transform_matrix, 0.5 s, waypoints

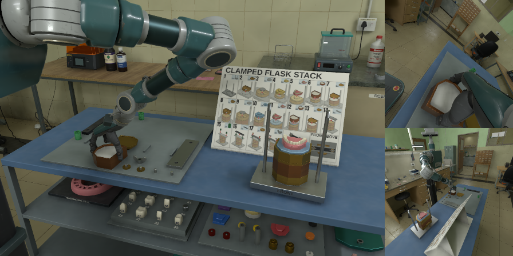R 348 -21 883, 0 1 -100, 7 100 1, 81, tips 15 -1 125, 24 95 126, 6 96 125, -10 40 60, -21 39 55. Base. Camera -450 -585 1397, 86 29 -41, 31 -95 -2
matrix: -0.998 0.069 0.003 0.348 0.069 0.998 0.009 -0.021 -0.002 0.009 -1.000 0.883; gripper: 0.081; thumb: 0.015 -0.001 0.125; index: 0.024 0.095 0.126; middle: 0.006 0.096 0.125; ring: -0.010 0.040 0.060; little: -0.021 0.039 0.055
base: 0.000 0.000 0.000

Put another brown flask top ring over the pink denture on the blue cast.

matrix: -0.998 0.068 0.002 0.349 0.068 0.998 0.008 -0.021 -0.002 0.008 -1.000 0.909; gripper: 0.066; thumb: 0.017 0.036 0.123; index: 0.023 0.078 0.127; middle: 0.006 0.077 0.124; ring: -0.011 0.042 0.056; little: -0.021 0.040 0.052
